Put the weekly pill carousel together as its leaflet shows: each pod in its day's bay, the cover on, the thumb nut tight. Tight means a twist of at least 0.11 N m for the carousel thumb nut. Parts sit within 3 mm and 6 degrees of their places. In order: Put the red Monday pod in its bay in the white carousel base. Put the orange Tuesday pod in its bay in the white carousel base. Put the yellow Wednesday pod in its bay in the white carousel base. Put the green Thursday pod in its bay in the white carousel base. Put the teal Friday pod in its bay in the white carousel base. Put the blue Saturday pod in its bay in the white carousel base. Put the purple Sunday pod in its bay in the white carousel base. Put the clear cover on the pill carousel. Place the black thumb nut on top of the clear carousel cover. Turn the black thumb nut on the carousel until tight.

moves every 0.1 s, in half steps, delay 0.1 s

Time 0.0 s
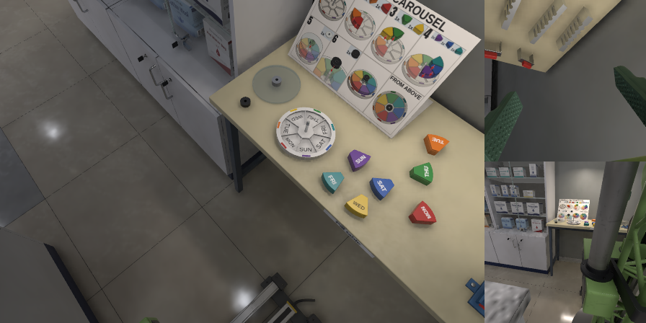C564 R651631292561579511492492599104e535512236

hold
B496500505
B485500519
B471500538
B459501553
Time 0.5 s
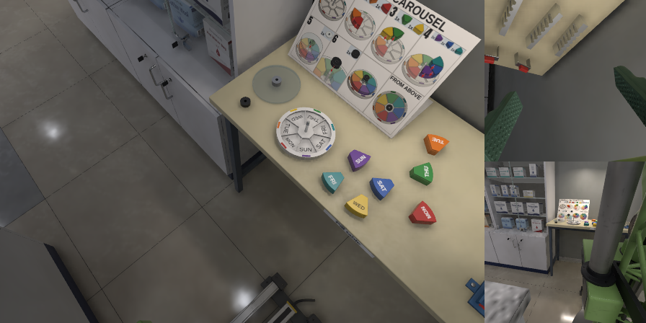C564 R645631297560579513489492599104e532512236

B453503561
B452504563
B457506557
B467507544
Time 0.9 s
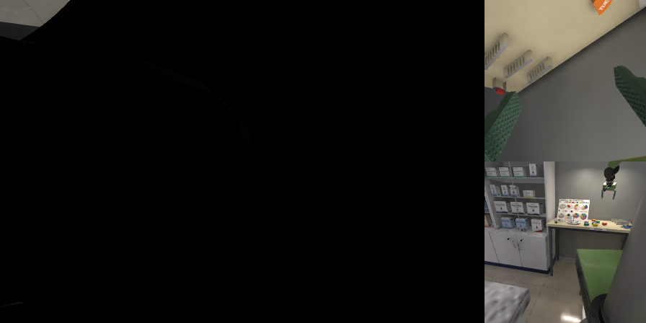C564 R600631319557579525469492595104e500512237

B481505527
hold
hold
hold
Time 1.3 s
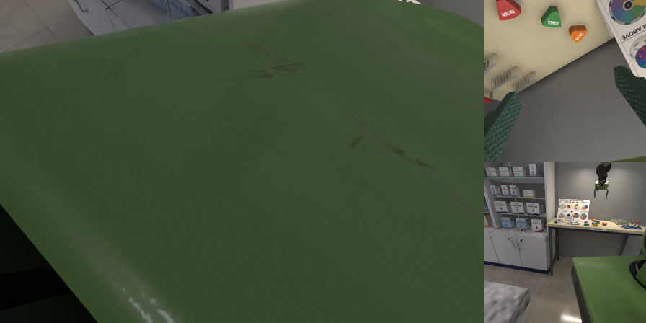C564 R588631324555579528465492593104e492512237

hold
hold
hold
R513514492503512506500
R528530484506528513500
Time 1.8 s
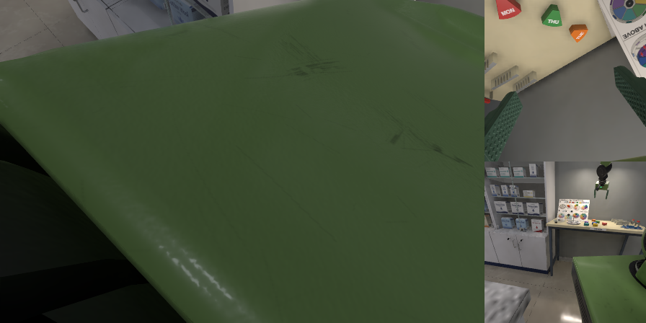C564 R589631324555579528465492593104e493512237

R543554475509546521500
R548570469512560527460
R551582464513568530500
R545586465513572532500
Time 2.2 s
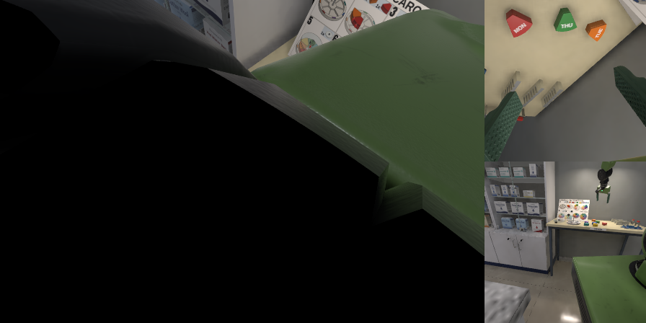C564 R598643318549586514504482598098e505521244

R534586469511572535500
R526586472511572535500
R519586477511572535500
R513586482510570537500
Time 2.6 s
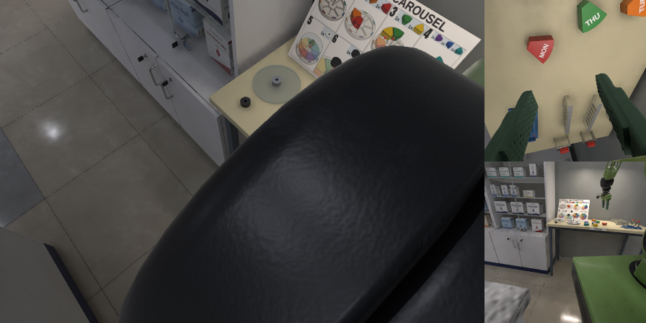C564 R605660312532595502552481583064e517530248

R507588491510566537500
R503588495509560533500
R500574500505542523500
R500554500504522514500
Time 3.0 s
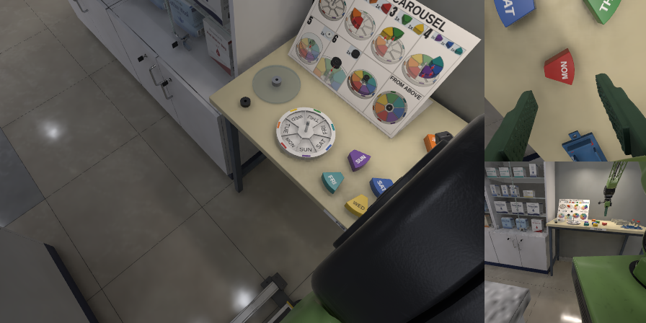C564 R606678310507600499588495546064e532544253

R498528500503508506500
R500510498500502502500
hold
hold
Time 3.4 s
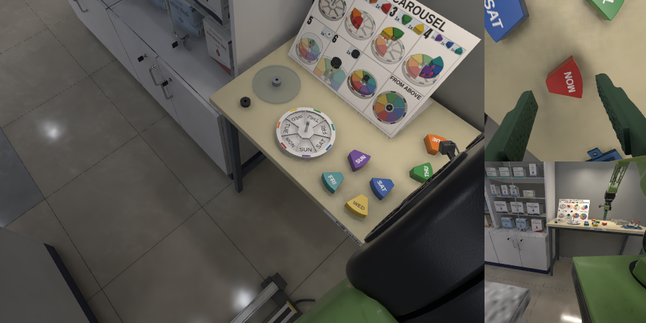C564 R606686309500600500593500537064e537549254

R501512494500502500500
R500526488500504500500
R500540488
R501544490500502500500
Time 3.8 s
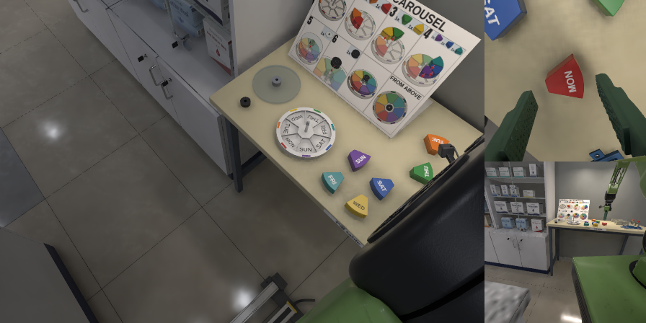C564 R607690308500600500594500535064e539551254

R501540494
R502532498
R500522500
R500514500500500500460
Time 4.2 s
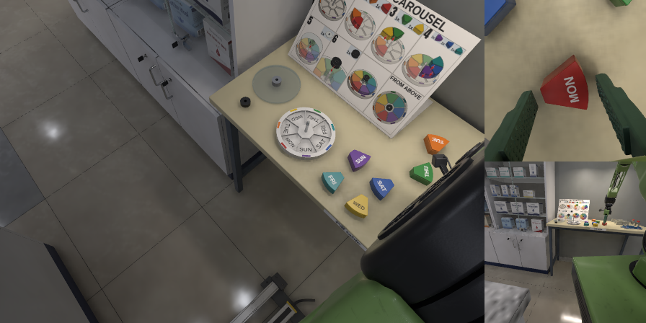C564 R607697307500600500594500535064e541554256

R500504500500500500460
R500500500500500500460
R500500500500500500460
R500500500500500500490
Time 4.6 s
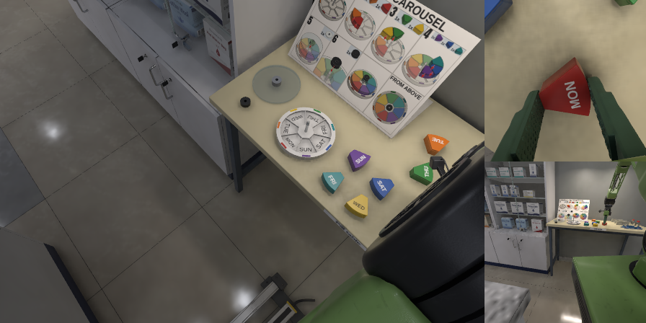C564 R607699307500600500594500535047e541555256

R500500500500500500490
R500500500500500500490
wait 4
R496478503500504500500
R491456507500510500500
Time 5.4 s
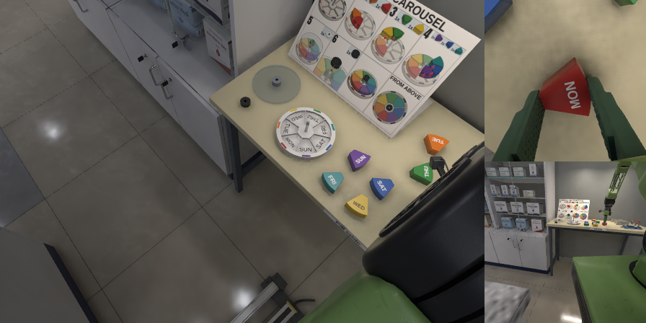C564 R607698307500600500594501534046e541554256

R471444521500530500500
R452454533498552500500
R440466543498564500500
R436480546498568502500
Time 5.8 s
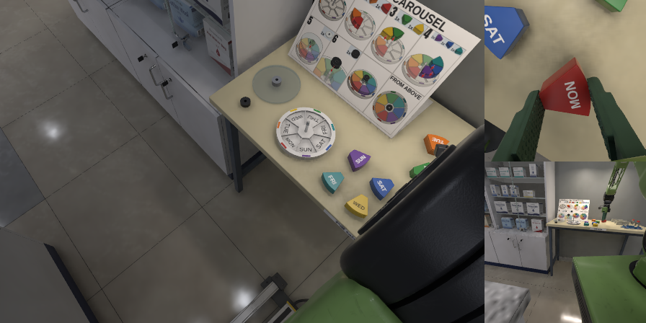C564 R601689311500600500599500513046e535549256

R436488546498570502500
R436486546498570500500
R436486546498570500500
R436488546498570500500
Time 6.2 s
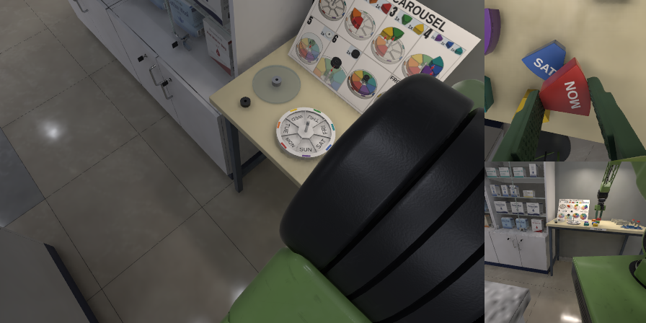C564 R587685321499600499593500463046e526545261

R436488546498570500500
R436488546500568498500
R438488546500568498500
R436486546500570500500
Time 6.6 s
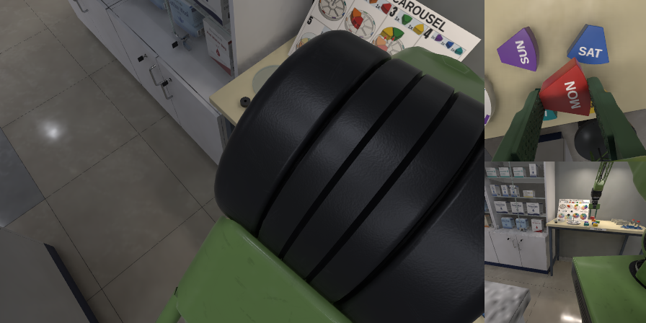C564 R572682332499600498558499418046e515542268

R436486546500570500500
R436488546500570498500
R436488546500568498500
R438488546500568500500
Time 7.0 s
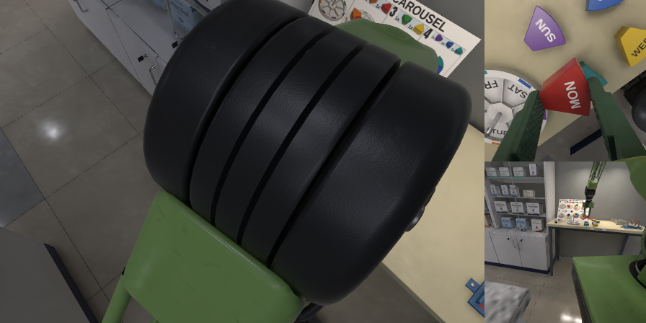C564 R560680340499600498516499401046e508541271

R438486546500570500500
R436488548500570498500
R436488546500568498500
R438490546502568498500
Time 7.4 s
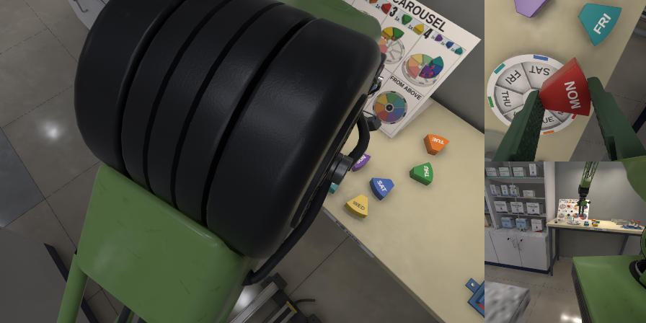C564 R546677350499600499465498406046e500540276

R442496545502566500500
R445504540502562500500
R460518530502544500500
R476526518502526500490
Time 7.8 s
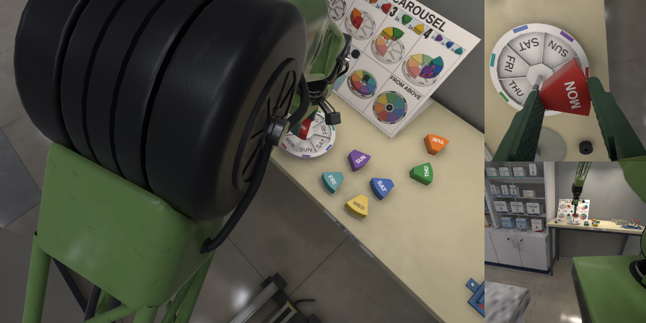C564 R534676359500600499425499433042e492540281

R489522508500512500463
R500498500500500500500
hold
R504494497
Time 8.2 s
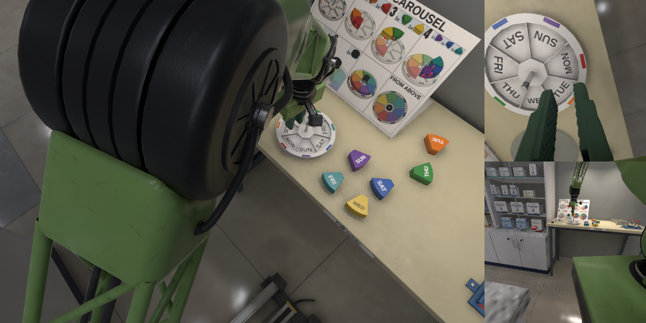C564 R531679362500600500418500442012e491541283

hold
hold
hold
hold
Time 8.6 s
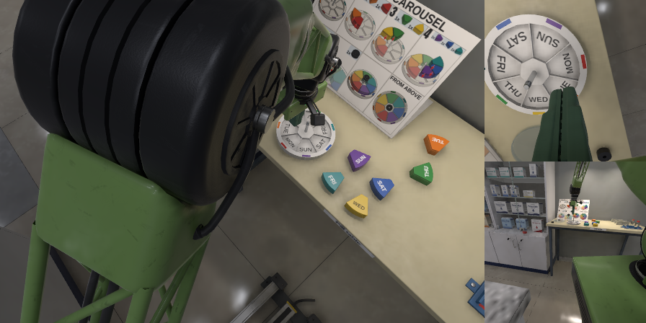C564 R531679361500600500419500442000e491541282

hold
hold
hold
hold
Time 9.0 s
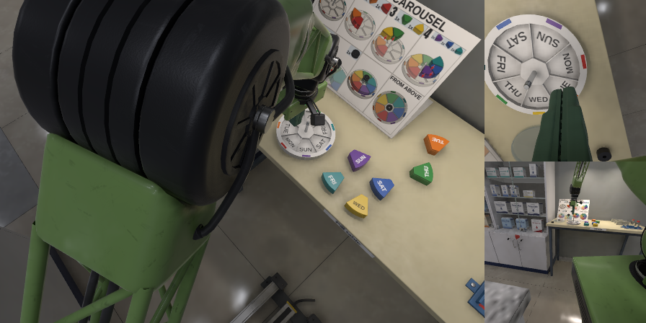C564 R531679361500600500419500441000e491541283

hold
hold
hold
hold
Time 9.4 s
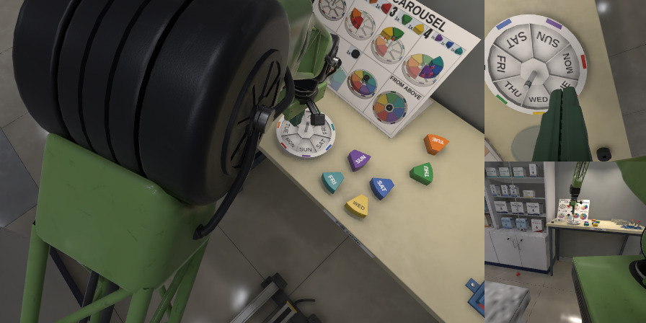C564 R531679361500600500419500441000e491541283

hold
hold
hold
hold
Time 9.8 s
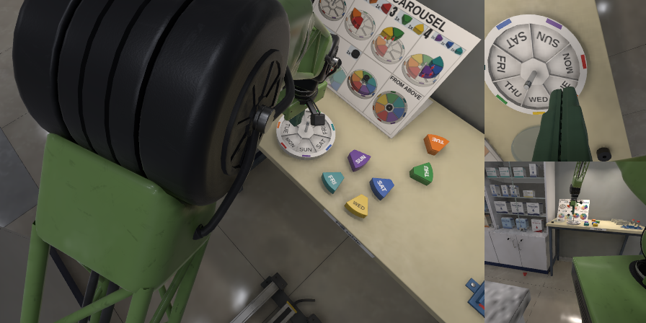C564 R531679361500600500419500441000e491541283

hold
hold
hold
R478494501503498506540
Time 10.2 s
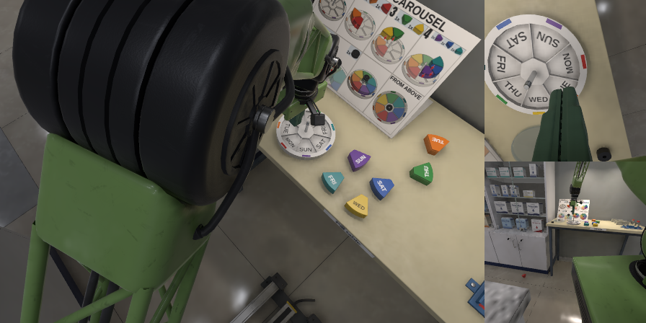C564 R531679361500600500419500441000e491541283

R450486501508498513540
R415472502513498520540
R393460504518498526540
R380450506522498527540
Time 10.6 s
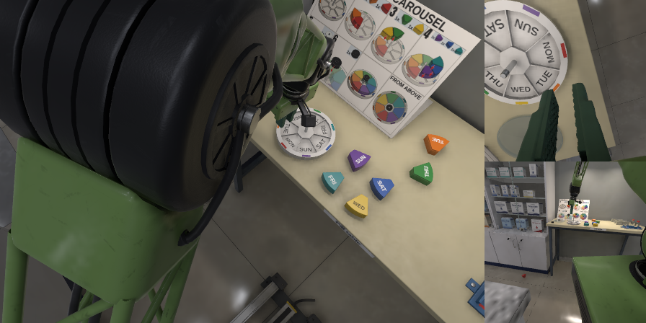C564 R521676362492600505420496440024e488537280

R376444506524498529540
R378440506528500528540
R383434505530502528537
R391430504530504524500
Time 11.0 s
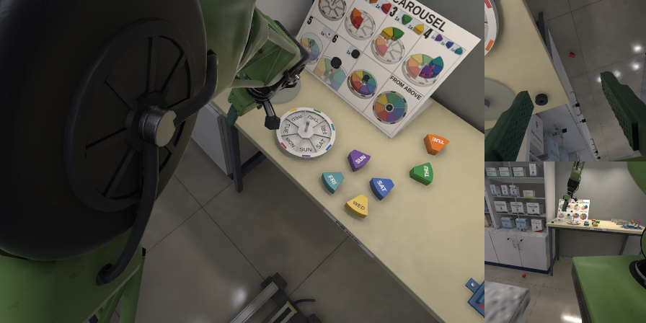C564 R496665363473594522422492439081e478527271

R401430502530504522500
R411430499529506518500
R421430498529510516500
R430434494528512514500
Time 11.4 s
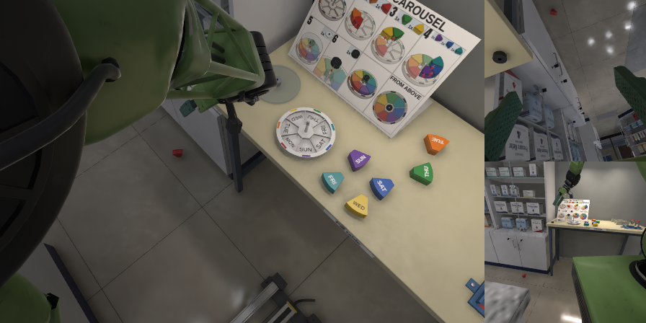C564 R474650363461582542421493440104e469517260

R442440490528514510500
R454454487523514507500
R465472485519512505500
R482496488513508504500
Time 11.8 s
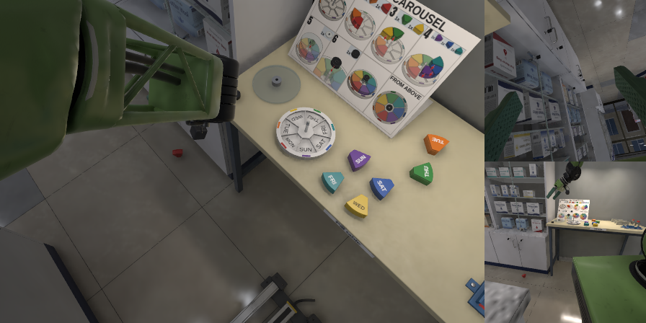C564 R461638361461569561415498447104e461509249

R491514493506506501500
R498514498
hold
hold
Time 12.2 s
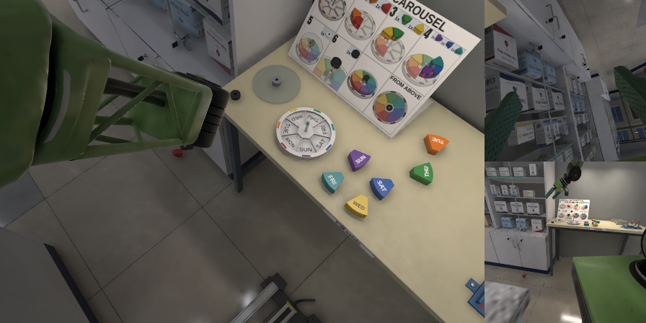C564 R459639360463565567413500451104e460508248

hold
B500500501
B505498507
B513496518
R500502500 B522494532
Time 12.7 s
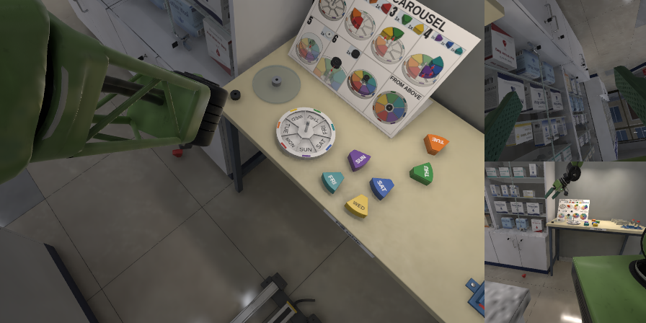C564 R457638361462565566414500450104e459508249

B531490545
R500500500 B538486556
B545483565
B548479571
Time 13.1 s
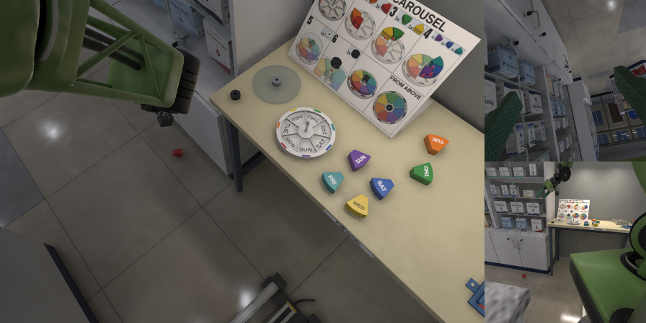C564 R436639374451565559423500436104e457508265

B550475575
B550472577
B547469577
B543469573
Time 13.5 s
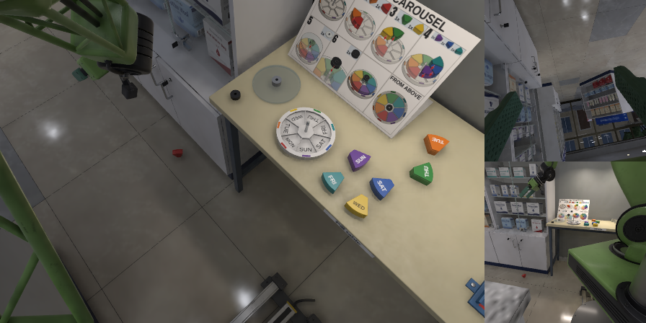C564 R409639384440565546439500420104e454508282

B538470567
B531471559
B524475549
B517481537
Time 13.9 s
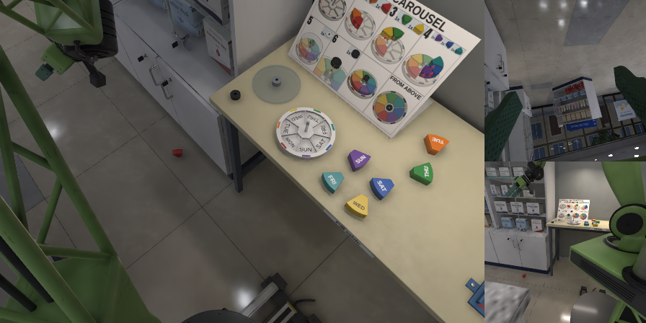C564 R390639385433565536453500412104e451508291

B511487524
B505494510
hold
hold
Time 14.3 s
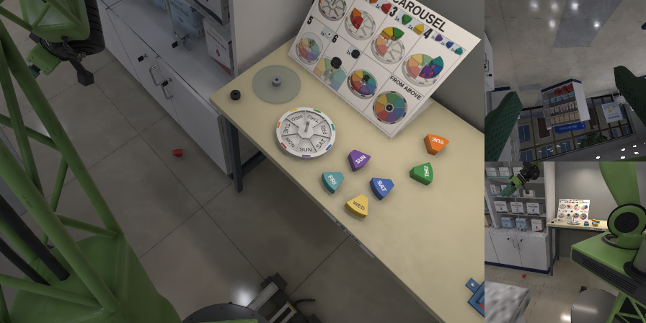C564 R384639384431565532459500409104e450508294

hold
hold
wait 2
R500508500e500508500
R500524500e500524500
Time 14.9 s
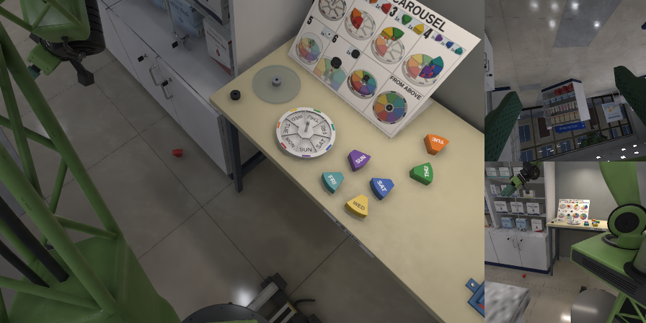C564 R384639384431565532458500409104e450508294

R500542500e500540502
R500550500e499546504
R500552500e497546507
R500546500e499544504
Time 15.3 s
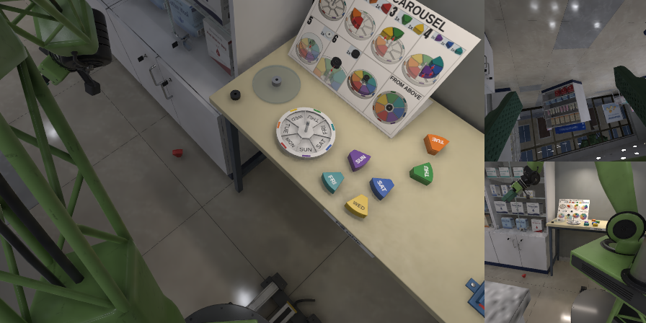C564 R384649384431565532458500409104e450518295

R500536500e501540496
R500520500e502528490
R500506500
hold
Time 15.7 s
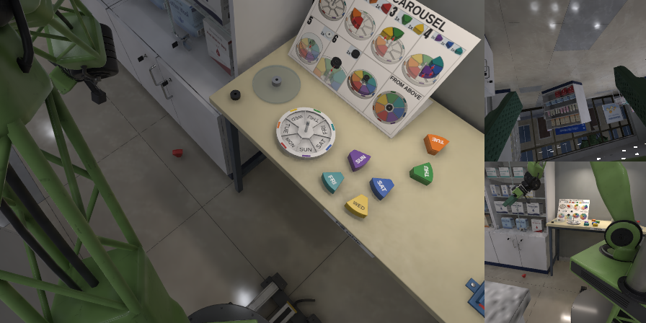C564 R384654384431565532458500409104e450523294

hold
hold
hold
R504500501
R511500504500502500500 B500500503
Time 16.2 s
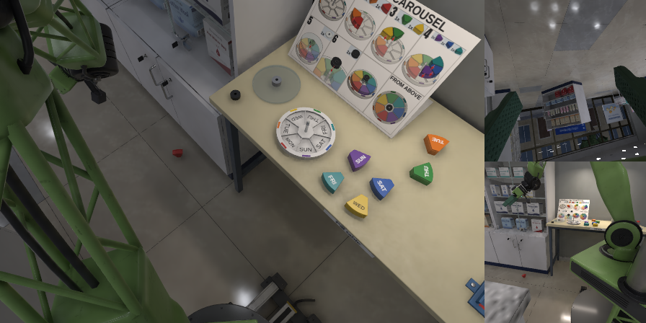C564 R384654384431565532458500409104e450523294

R518500510 B500500506
R524500513500504500500 B500500510
R533502517500506500500 B500500513
R541500518500506500500 B500500515
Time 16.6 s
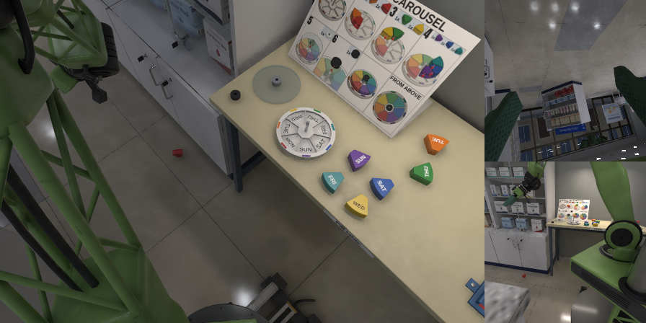C564 R385654384431565532458500409104e450523294

R546500522500508500500 B500500517
R552500525500508500500 B500500519
R554500526500508500500 B500500521
R559502528500510500500 B500501523
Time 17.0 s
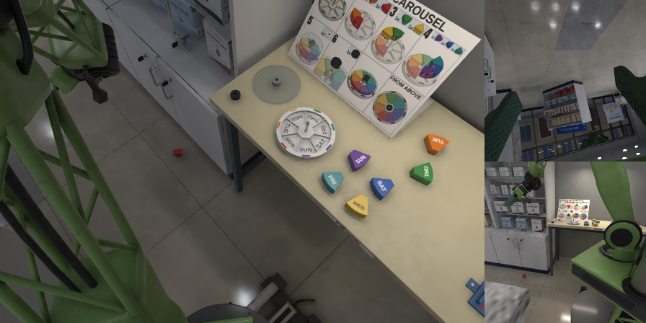C564 R385654384431565532458500409104e450523294

R561500527500510500500 B500500523
R561500529500510500500 B500500523
R561498527500510500500 B500500523
R554502526500508498500 B500500522
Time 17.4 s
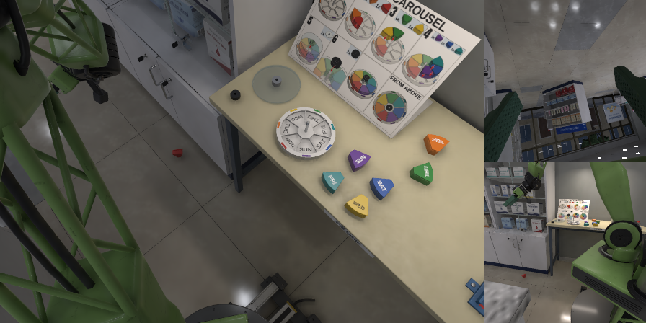C564 R386654384431564532458500409104e450523294

R554500524500508500500 B500500521
R550502527500508500500 B500500519
R546500522500508500500 B500500517
R539500518500506500500 B500500515
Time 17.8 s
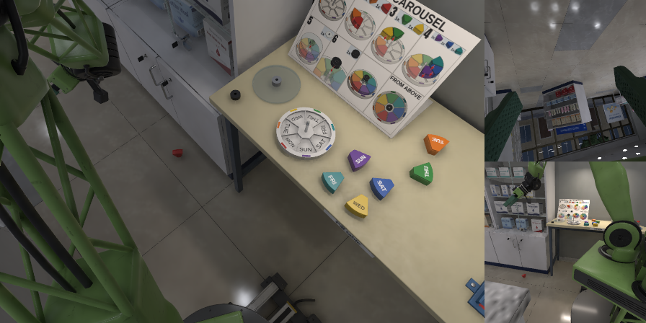C564 R385654384431565532458500409104e449523294

R533500515500506500500 B500500513
R524500511 B500500510
R515500506 B500500506
hold
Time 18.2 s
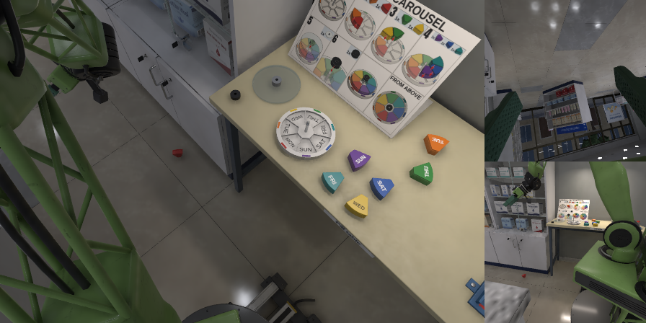C564 R385654384431565532458500409104e449523294

R502500502500502500500
hold
hold
hold
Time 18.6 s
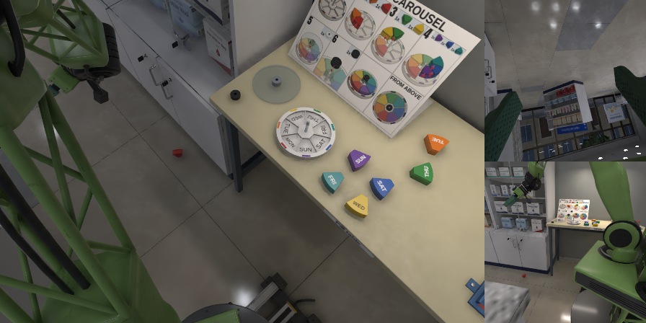C564 R385654384431565532457500410104e449523294

R500504500
R500516500e500516500
R500530500e500532498
R500542500e500542500
R500550500e499546506
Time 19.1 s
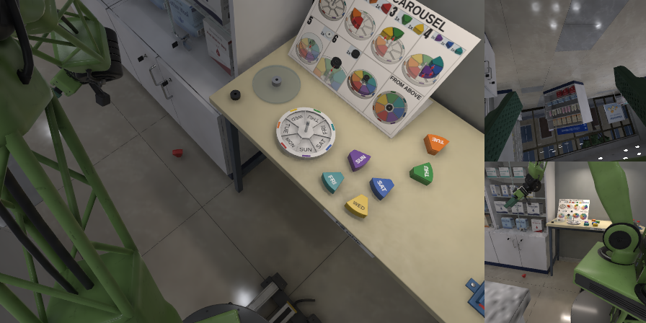C564 R385658384431565532457500410104e449527294

R500554500e497548508
R500548500e499544504
R500538500e500540498
R500540500e500542500
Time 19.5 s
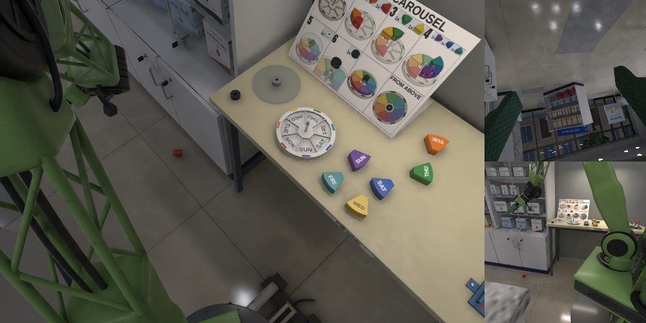C564 R385669384431565532457500410104e449536296

R500542500e500542500
R500542500e500542500
R500538500e500540498
R500538500e500540498
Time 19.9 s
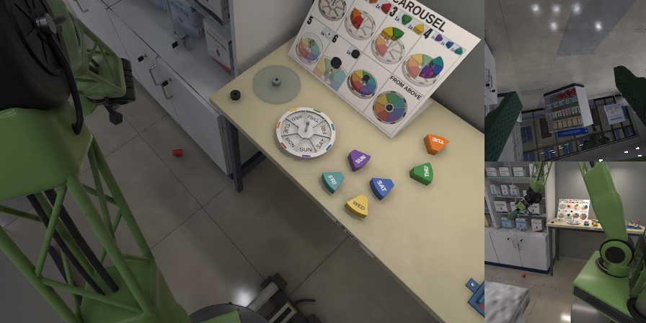C564 R385677384431565532457500410104e449545295

R500540500e500540500
R500542500e500542500
R500536500e501540496
R500522500e502532490
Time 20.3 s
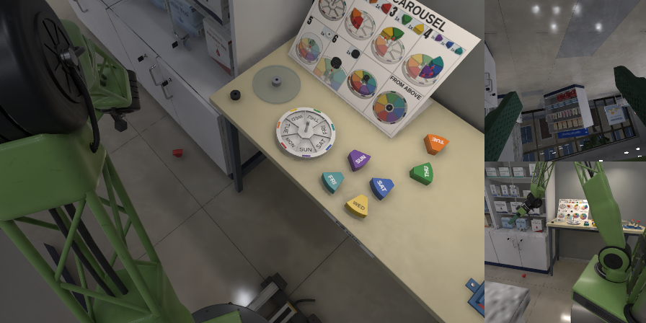C564 R385687384431565532457500409104e449556295

R500508500
hold
hold
hold
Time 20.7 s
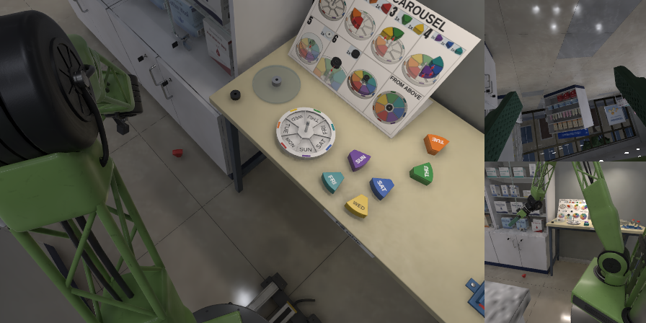C564 R385689384431565532457500410104e449558294

hold
R496520511497496496500
R489542524495494493500
R484572541492490489500
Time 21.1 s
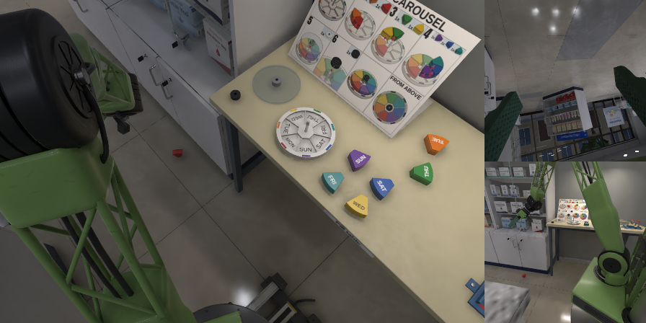C564 R385691386431566530459499409104e449559296

R481590551490486487500
R481614559489484483500
R484620559489484481500
R488622556491484479500
